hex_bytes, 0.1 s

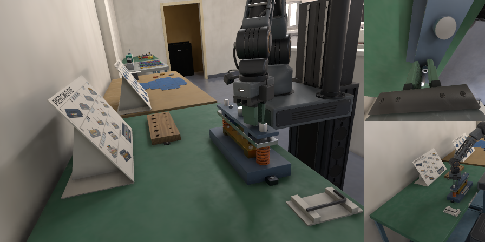R 165 226 579, 0 100 0, 79 0 61, 17. Base. Camera 371, -4 34 94, 99 11 0

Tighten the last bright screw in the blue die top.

7FB7F57FA801801547D19800800800
